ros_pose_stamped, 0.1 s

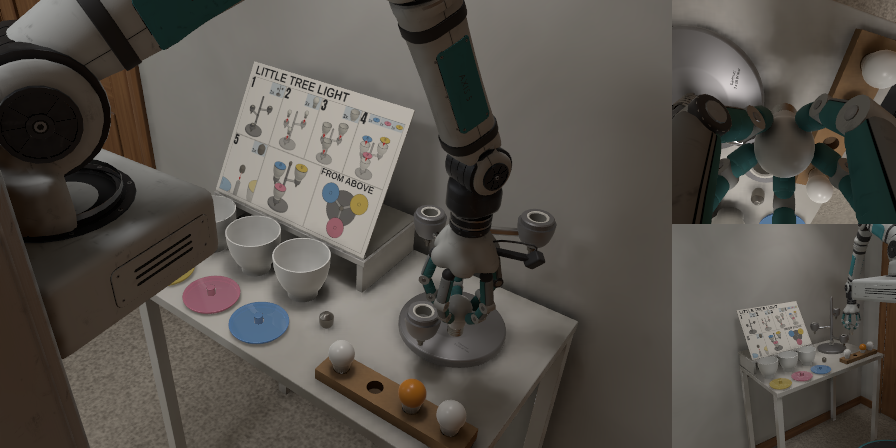R 518 -254 173, 0 0 -100, -74 67 0, 39, tips 0 -27 147, 26 -9 146, 17 22 146, -16 22 146, -26 -8 146. Base. Camera -235 -526 845, 69 46 -55, 56 -83 0
pose: {position: {x: 0.5178, y: -0.2538, z: 0.1728}, orientation: {x: 0.406, y: -0.914, z: 0.000, w: 0.001}}
gripper: {position: 0.0385}
thumb: {thumb_x: 0.0000, thumb_y: -0.0266, thumb_z: 0.1469}
index: {index_x: 0.0260, index_y: -0.0086, index_z: 0.1462}
middle: {middle_x: 0.0165, middle_y: 0.0223, middle_z: 0.1465}
ring: {ring_x: -0.0160, ring_y: 0.0223, ring_z: 0.1463}
little: {little_x: -0.0263, little_y: -0.0085, little_z: 0.1463}
base: {forward: 0.0000, left: 0.0000, turn_left: 0.000}

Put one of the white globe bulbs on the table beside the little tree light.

pose: {position: {x: 0.5178, y: -0.2541, z: 0.1695}, orientation: {x: 0.404, y: -0.915, z: 0.000, w: 0.001}}
gripper: {position: 0.0239}
thumb: {thumb_x: 0.0000, thumb_y: -0.0176, thumb_z: 0.1433}
index: {index_x: 0.0150, index_y: -0.0037, index_z: 0.1412}
middle: {middle_x: 0.0102, middle_y: 0.0114, middle_z: 0.1414}
ring: {ring_x: -0.0091, ring_y: 0.0117, ring_z: 0.1413}
little: {little_x: -0.0153, little_y: -0.0038, little_z: 0.1413}
